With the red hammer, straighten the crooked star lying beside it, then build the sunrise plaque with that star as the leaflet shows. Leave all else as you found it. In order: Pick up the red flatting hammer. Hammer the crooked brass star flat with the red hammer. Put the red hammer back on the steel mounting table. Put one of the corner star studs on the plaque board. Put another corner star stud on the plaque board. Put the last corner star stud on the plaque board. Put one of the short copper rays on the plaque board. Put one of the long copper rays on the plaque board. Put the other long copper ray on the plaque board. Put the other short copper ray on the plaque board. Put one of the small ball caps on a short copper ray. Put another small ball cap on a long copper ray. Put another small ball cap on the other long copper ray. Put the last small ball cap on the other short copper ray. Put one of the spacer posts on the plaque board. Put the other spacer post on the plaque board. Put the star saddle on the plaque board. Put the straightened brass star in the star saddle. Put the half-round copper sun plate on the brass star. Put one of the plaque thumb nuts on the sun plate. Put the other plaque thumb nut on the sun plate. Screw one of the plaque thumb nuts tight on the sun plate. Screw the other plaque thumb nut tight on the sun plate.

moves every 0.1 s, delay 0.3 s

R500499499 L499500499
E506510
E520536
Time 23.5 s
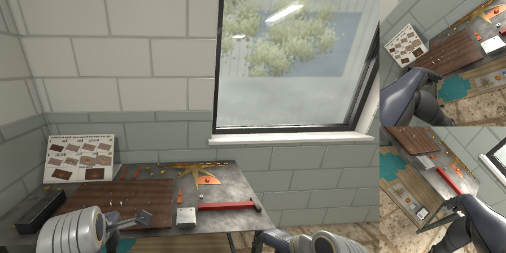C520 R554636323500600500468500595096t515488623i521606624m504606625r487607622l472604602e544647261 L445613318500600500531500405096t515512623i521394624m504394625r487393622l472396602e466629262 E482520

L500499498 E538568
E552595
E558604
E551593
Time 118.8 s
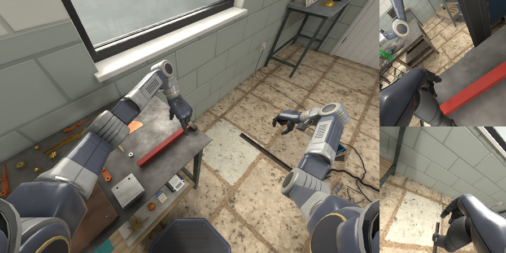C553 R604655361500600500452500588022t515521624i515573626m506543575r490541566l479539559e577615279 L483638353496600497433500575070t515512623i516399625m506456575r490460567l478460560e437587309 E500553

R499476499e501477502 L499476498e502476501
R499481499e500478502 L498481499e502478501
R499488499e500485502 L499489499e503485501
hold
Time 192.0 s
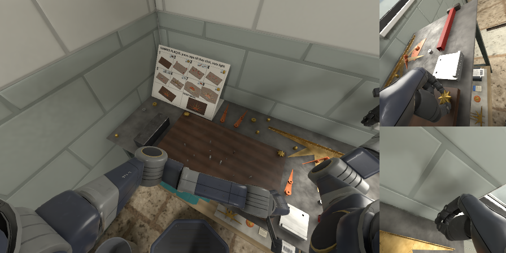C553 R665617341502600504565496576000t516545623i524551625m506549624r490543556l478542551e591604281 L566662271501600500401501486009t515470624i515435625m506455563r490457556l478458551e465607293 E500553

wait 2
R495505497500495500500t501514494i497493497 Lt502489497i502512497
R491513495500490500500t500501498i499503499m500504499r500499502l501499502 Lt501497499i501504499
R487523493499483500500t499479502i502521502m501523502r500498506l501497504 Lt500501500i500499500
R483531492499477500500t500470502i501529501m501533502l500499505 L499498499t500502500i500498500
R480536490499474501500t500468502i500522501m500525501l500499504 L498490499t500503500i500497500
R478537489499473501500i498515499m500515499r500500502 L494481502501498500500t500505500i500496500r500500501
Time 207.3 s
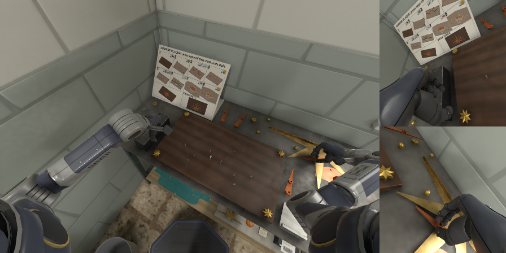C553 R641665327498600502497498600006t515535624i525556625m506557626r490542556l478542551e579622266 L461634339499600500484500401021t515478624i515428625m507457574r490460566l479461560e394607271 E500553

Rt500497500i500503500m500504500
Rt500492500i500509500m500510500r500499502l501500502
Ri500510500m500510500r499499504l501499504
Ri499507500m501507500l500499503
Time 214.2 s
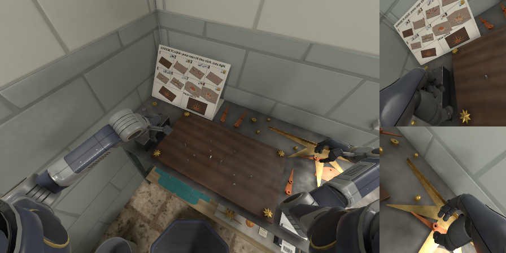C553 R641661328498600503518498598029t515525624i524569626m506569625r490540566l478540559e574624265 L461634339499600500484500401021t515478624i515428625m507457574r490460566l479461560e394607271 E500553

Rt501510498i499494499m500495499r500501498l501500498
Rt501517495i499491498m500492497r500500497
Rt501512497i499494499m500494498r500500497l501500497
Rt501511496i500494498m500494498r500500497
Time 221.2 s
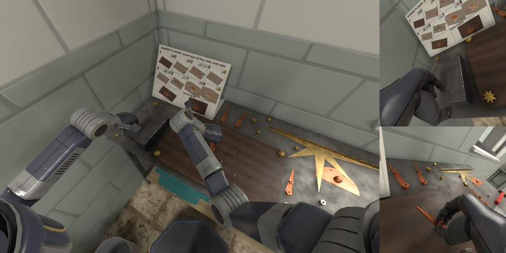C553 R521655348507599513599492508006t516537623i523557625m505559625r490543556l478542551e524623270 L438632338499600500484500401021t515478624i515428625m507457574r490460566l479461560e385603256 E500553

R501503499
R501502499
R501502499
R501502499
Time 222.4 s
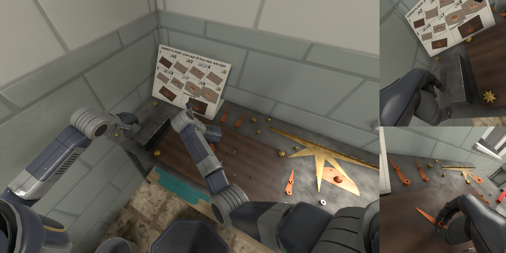C553 R521657348507599513599492508006t516537623i523557625m505559624r490543556l478542551e524623270 L438632338499600500484500401021t515478624i515428625m507457574r490460566l479461560e385603256 E500553

hold
hold
R502500499
R502501499500501500500
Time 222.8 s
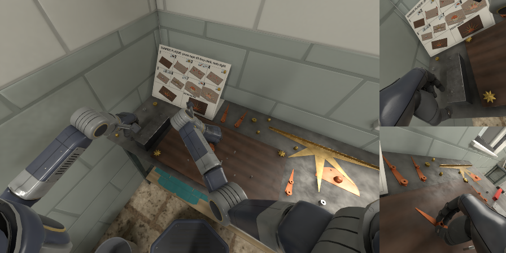C553 R521657348508599512600492503006t516537623i523557625m505559624r490543556l478542551e523622271 L438632338499600500484500401021t515478624i515428625m507457574r490460566l479461560e385603255 E500553

R502502499
R502503499
R502504498
R502504498
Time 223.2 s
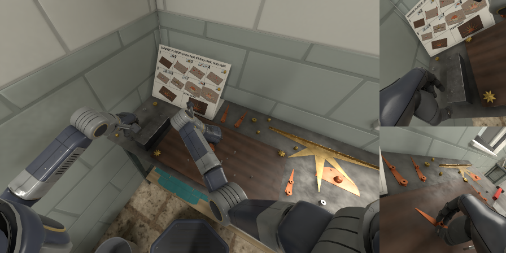C553 R521658348508599512600492502006t516537623i523557625m505559624r490543556l478542551e523622271 L438632338499600500484500401021t515478624i515428625m507457574r490460566l479461560e385603256 E500553

R501505498t499517493m500490496
R501505498
hold
hold
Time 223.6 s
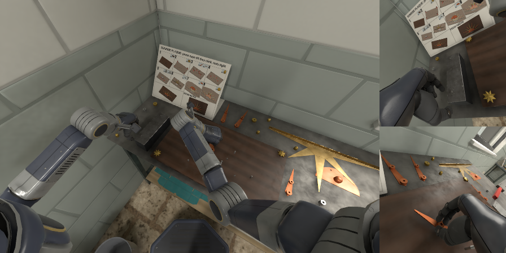C553 R521659348508599512600492502006t516537623i524557625m505558624r490543556l478542551e523622271 L438632338499600500484500401021t515478624i515428625m507457574r490460566l479461560e385603256 E500553

R502502498
R502500497
R502498497
R502497497
R502497497
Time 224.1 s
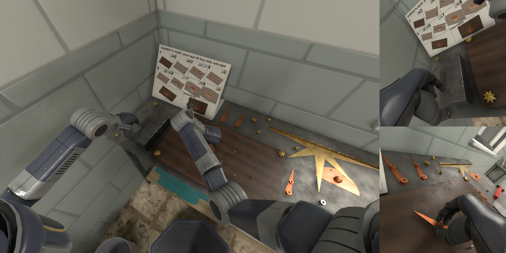C553 R521659348508599512600492502006t516537623i524557625m505558624r490543556l478542551e523622271 L438632338499600500484500401021t515478624i515428625m507457574r490460566l479461560e385603256 E500553

hold
hold
hold
R502496498500503500500
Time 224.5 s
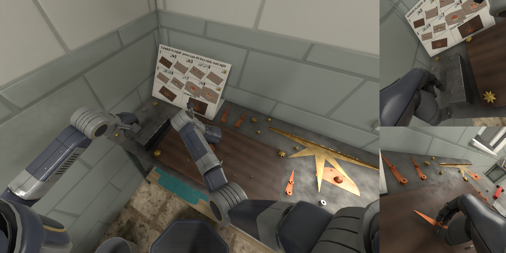C553 R521659348508599512600492502006t516537623i524557625m506559624r490543556l478542551e523623271 L438632338499600500484500401021t515478624i515428625m507457574r490460566l479461560e385603255 E500553

R502494498501505500500
R502495498501504499500
hold
hold
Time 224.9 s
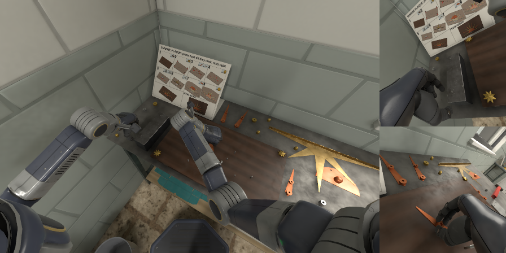C553 R521658348508599512600492498006t516537623i523557625m506559625r490543556l478542551e523622271 L438632338499600500484500401021t515478624i515428625m507457574r490460566l479461560e385603255 E500553

R502497498500494500500
R502497499500488501500
R502497499500491501500
R502497499500496500500
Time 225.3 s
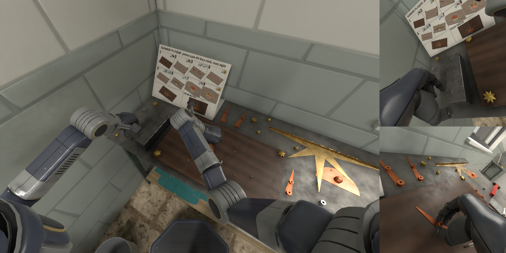C553 R521657347508599512600492500006t516537623i523557625m506559625r490543556l478542551e523622271 L438632338499600500484500401021t515478624i515428625m507457574r490460566l479461560e385603255 E500553

hold
hold
hold
hold
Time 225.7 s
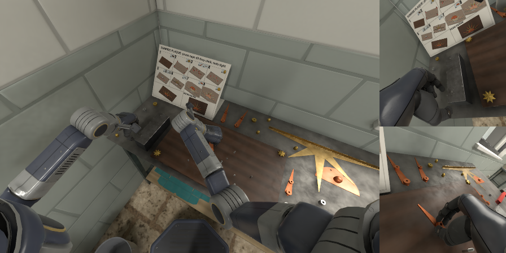C553 R521657347507599512599492509006t516537623i523557625m506559625r490543556l478542551e524624269 L438632338499600500484500401021t515478624i515428625m507457574r490460566l479461560e385603255 E500553

R501499500501496500500
R501500500501493500500
R501502500501494500500
R501504500
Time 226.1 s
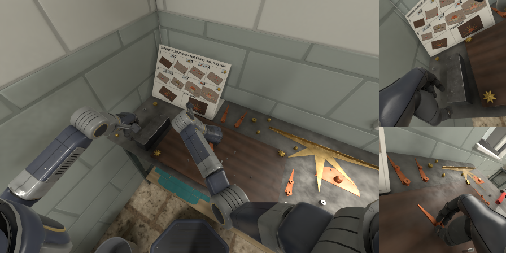C553 R521657348507599513599492511004t516538623i523557625m505558624r490543556l478542551e525624269 L438632338499600500484500401021t515478624i515428625m507457574r490460566l479461560e385603256 E500553

R501505500
R501506500
R501508500
R501509500
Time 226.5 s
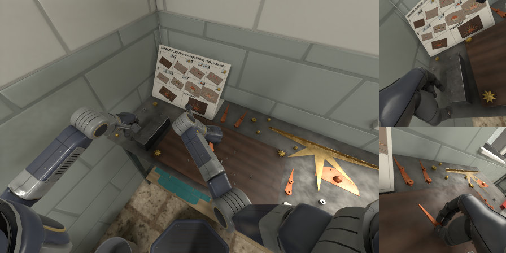C553 R521657348506599514598491516004t516538623i523557625m505558624r490543556l478542551e526625268 L438632339499600500484500401021t515478624i515428625m507457574r490460566l479461560e385603256 E500553

hold
hold
R500517500498500501500t500515494i498493497m501491496
R500525501t501514495m500492498
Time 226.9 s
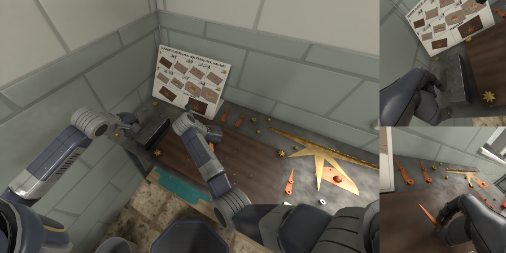C553 R521658349506599515598491516004t516538623i523557625m505558624r490543556l478542551e526625269 L438632339499600500484500401021t515478624i515428625m507457574r490460566l479461560e385604257 E500553

R500525500498500501500
R501511499
hold
hold
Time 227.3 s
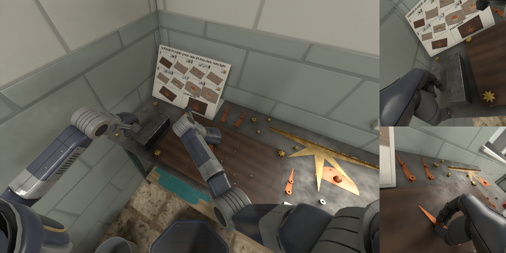C553 R521662349507599513598491516006t517537623i522556624m506558624r490543556l478542551e526625268 L438632339499600500484500401021t515478624i515428625m507457574r490460566l479461560e385603256 E500553

R500510498
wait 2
R501505498500500503500
R501500497502500505500
R501498497
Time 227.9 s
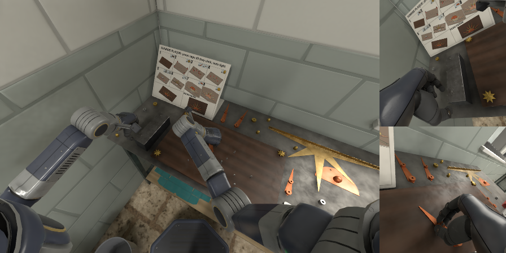C553 R521662349507599514598491515005t518537623i522556624m505558624r490543556l478542551e526625269 L438632339499600500484500401021t515478624i515428625m507457574r490460566l479461560e385604257 E500553

R501496498501500501500
R501496498
hold
hold
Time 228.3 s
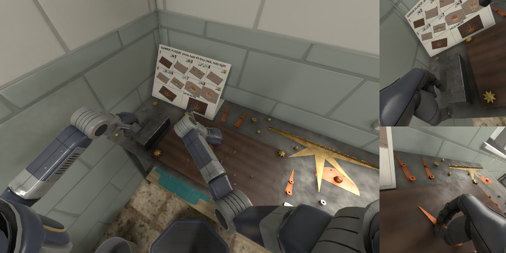C553 R521661348503599515599495515005t518537623i522556624m505558625r490543556l478542551e527626266 L438632338499600500484500401021t515478624i515428625m507457574r490460566l479461560e385603255 E500553

hold
R501494498501499500500
R501491498502498500500
Ri500494498m500491496
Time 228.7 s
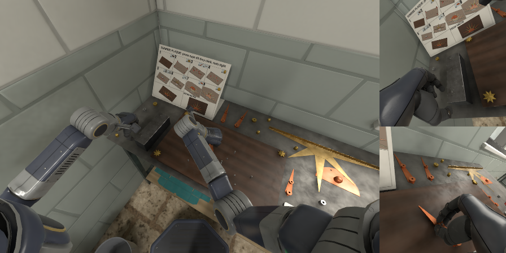C553 R521661348503599516599495515005t519538623i522556624m505558625r490543556l478542551e527626266 L438632338499600500484500401021t515478624i515428625m507457574r490460566l479461560e385603255 E500553

R501498499501500500500
R501502500t499512495i500496499
R501503500
R501504500
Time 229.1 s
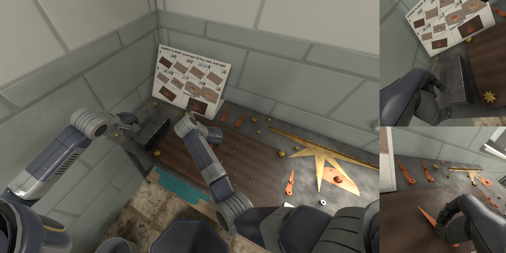C553 R521659348503598518598494517000t518541622i523553623m505557625r490543556l478542551e527626266 L438632338499600500484500401021t515478624i515428625m507457574r490460566l479461560e385603256 E500553

R501505500
hold
hold
hold
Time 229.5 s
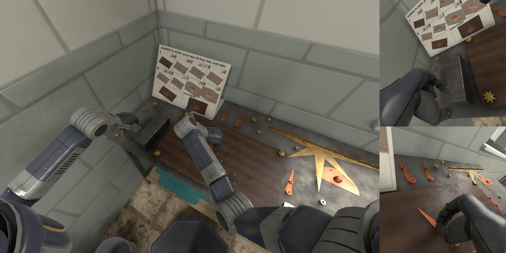C553 R521660348503598518598494517000t517542622i523552623m505557625r490543556l478542551e528626266 L438632339499600500484500401021t515478624i515428625m507457574r490460566l479461560e385603256 E500553

R502502500
R503501501
R503498501
R503496501500500500500
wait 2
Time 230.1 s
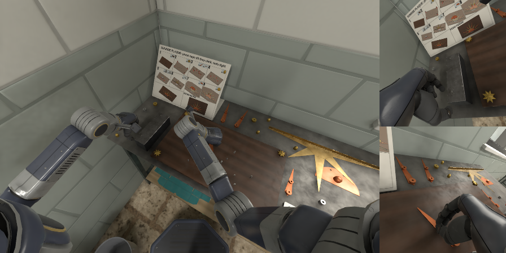C553 R521660349503598518598494517000t517541622i522550623m505557625r490543556l478542551e528626266 L438632339500600500484500401021t515478624i515428625m507457574r490460566l479461560e385603256 E500553

hold
R501496500501503500500
R501494501501505500500
R501495501
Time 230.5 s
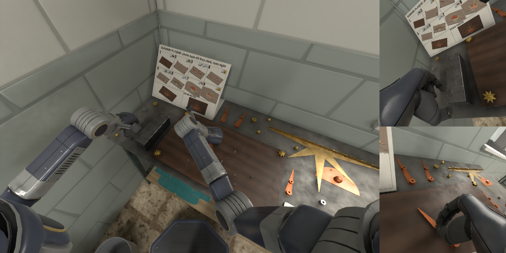C553 R521659348503598517598494517000t517540622i523551623m505557625r490543556l478542551e527626266 L438632338499600500484500401021t515478624i515428625m507457574r490460566l479461560e385603256 E500553

hold
hold
R501498502
R501499502502500499500
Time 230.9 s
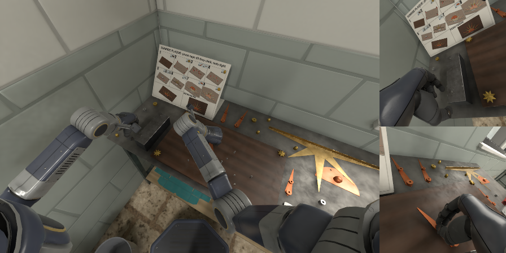C553 R521658348504598517599494512000t516541622i523551623m505557625r490543556l478542551e526625267 L438632338499600500484500401021t515478624i515428625m507457574r490460566l479461560e385603256 E500553

R501500502
R500501502
R501502502
R501503501
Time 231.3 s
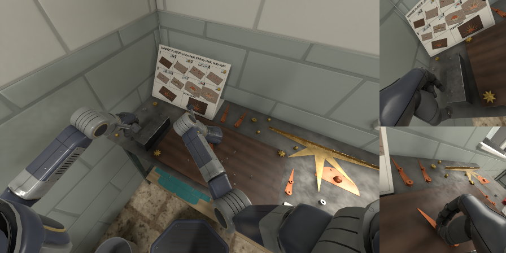C553 R521658349505598518599493512000t515541622i523551623m505557625r490543556l478542551e526626267 L438632338499600500484500401021t515478624i515428625m507457574r490460566l479461560e385603256 E500553

R501504501
R501504500
hold
hold
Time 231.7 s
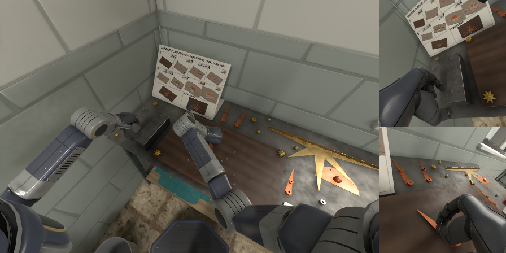C553 R521659349505598519599493512000t515541622i523551623m505558625r490543556l478542551e526625267 L438632339499600500484500401021t515478624i515428625m507457574r490460566l479461560e385603256 E500553

R502502499499499501500
R503501499
R503499498
R502497498
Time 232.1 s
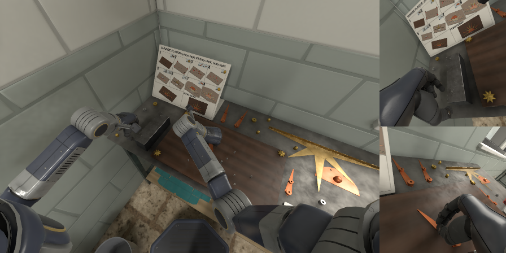C553 R521659349504598518599493513000t515541622i523551623m505558625r490543556l478542551e526626267 L438632339499600500484500401021t515478624i515428625m507457574r490460566l479461560e385603256 E500553

hold
hold
hold
R502497499500493500500
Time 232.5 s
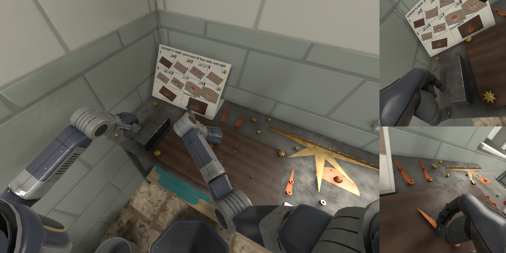C553 R521659349504598518599494513000t515541622i523551623m505558625r490543556l478542551e527626267 L438632338499600500484500401021t515478624i515428625m507457574r490460566l479461560e385603256 E500553

R502496498499487500500
R501497498500490501500
hold
Rt501511496i499496499m500494498
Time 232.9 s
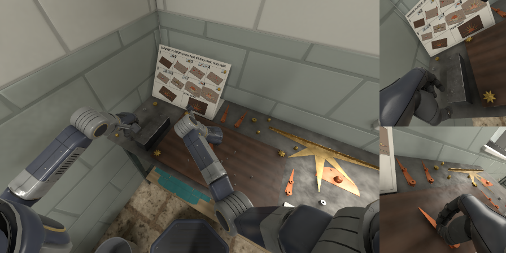C553 R521658348502598518597494523000t516541622i523551623m505557625r490543556l478542551e529627265 L438632338499600500484500401021t515478624i515428625m507457574r490460566l479461560e385603255 E500553

hold
Rt499496504i501500502m501501503r500497510l501497509
Ri501499501m501505502
Rt500498503i501497501
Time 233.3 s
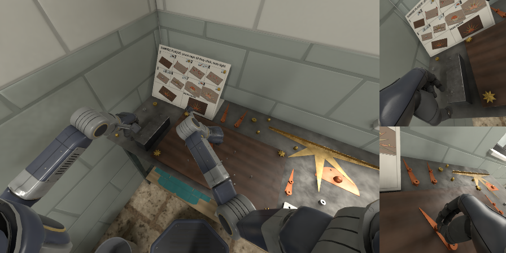C553 R521658348501598518596494526000t515545621i523553624m505551623r490543556l478542551e529628264 L438632338499600500484500401021t515478624i515428625m507457574r490460566l479461560e385603256 E500553

Rt500503499i499498499m500498499l500500502
R501501499500499500500t501506497i499497498m500495499r500501499l500500498
R500502499500499499500t501507497i499497498m500494499r500501498
R501503499500499499500m500495499r500500497l501500497
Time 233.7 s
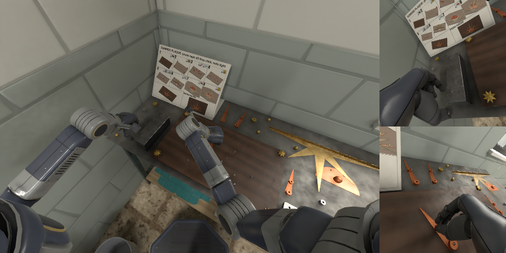C553 R521658348501598518596494526000t515541625i524552626m506555625r490540566l479539560e529628264 L438632338499600500484500401021t515478624i515428625m507457574r490460566l479461560e385603256 E500553

R501504499t501508497i499496499r500500497
R501505499m499494498l501501498
R500506499r500501498l500501498
R501507499m499494497r500501498
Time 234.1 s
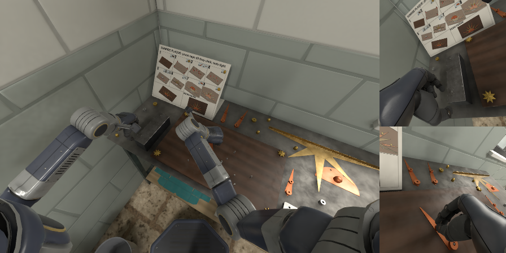C553 R521658349502598518596493527000t516542624i524551625m507553625r490540563l479539557e530628264 L438632338499600500484500401021t515478624i515428625m507457574r490460566l479461560e385603256 E500553

R501508499
hold
hold
R501515499499500501500
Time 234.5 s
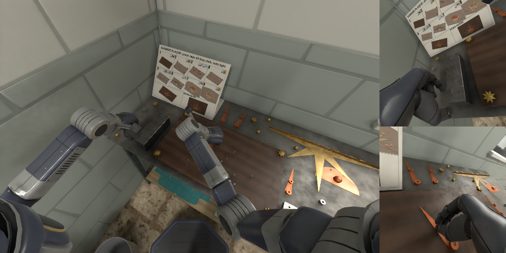C553 R521659349502598519596493527000t516542624i523551625m506553625r490541560l479540555e530628264 L438632339499600500484500401021t515478624i515428625m507457574r490460566l479461560e385603256 E500553

R500521499
R500523498
R500524498t500510497i499496498l500500499
R501524498497500501500t500511496i499495498m500493499r500501499
hold
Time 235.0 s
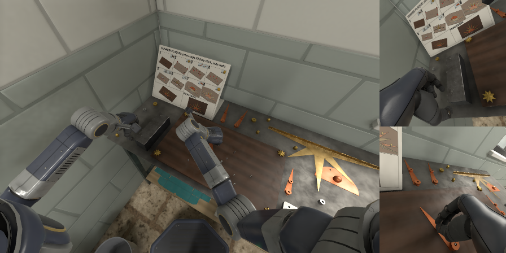C553 R521659350502598520596493527000t517542623i524551625m506553623r490541560l479540555e530628265 L438632339499600500484500401021t515478624i515428625m507457574r490460566l479461560e385604257 E500553

Rt500513496i498494498m500492499r500501498
R501524499t500514495i498493497m499491498l500501499
R501523499498500502500
R502520498500500507500t500516494i498492497m499490498r500500499l500501499
R503516498503500511500
R502513497502500508500t500518492i497492496m500490497r500501498l501500499
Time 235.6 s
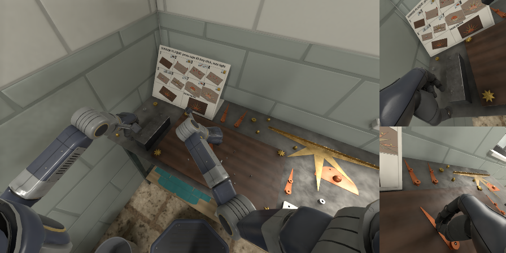C553 R521659350502598520596493527000t517543624i524551625m506554624r490542558l478541553e530628266 L438632339499600500484500401021t515478624i515428625m507457574r490460566l479461560e385604258 E500553

R499511497
hold
Rm500494499l500501499
Rt499514494i497488496
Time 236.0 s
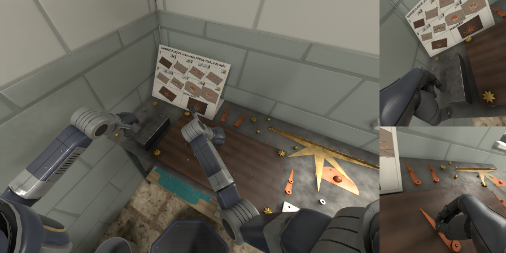C553 R521659350492597524597501526000t519547623i524554626m505549621r490543557l478541552e531629261 L438632339499600500484500401021t515478624i515428625m507457574r490460566l479461560e384603256 E500553

hold
R495508497499498501500
R493502496500495501500
R491496494501493501500
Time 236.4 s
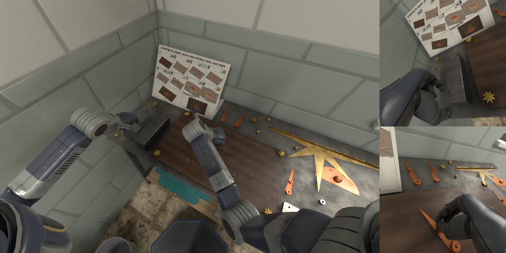C553 R522659349492597524597501526000t519547623i524555626m506549621r490543556l478542551e532629261 L438632339499600500484500401021t515478624i515428625m507457574r490460566l479461560e384603256 E500553

R491496495
R493499496501497501500
hold
hold
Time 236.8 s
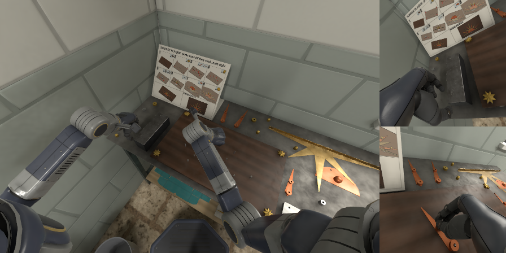C553 R520658348491597523595502532000t519549622i525555626m506553626r490543556l478542551e532630259 L438632338499600500484500401021t515478624i515428625m507457574r490460566l479461560e384603255 E500553

Ri497488495
Rt501512494
R497500498500498501500
R497497499500489500500
R498494500500481500500
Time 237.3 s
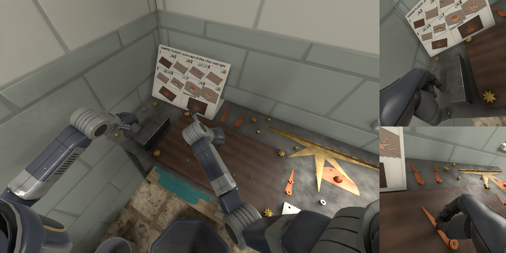C553 R520658348490597524594501533000t516549622i524554626m506555627r490543556l478542551e533630258 L438632338499600500484500401021t515478624i515428625m507457574r490460566l479461560e384603256 E500553

R498494500501485501500
hold
Rt502506497i498492497m499491495
Rt501507497l500499501
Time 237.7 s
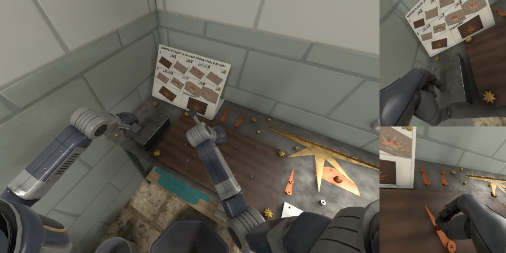C553 R520656348486596522587501550000t515550622i524553625m506554626r490543556l478542551e536631255 L438632338499600500484500401021t515478624i515428625m507457574r490460566l479461560e384603256 E500553

Rt502509497m499492496r500499501
Rt502510496i497491497m500491496
Rt502511495i497491496m500491495l501500500
Rt502513494i497490496m500490495r500501499
R502499499500497500500i497489496
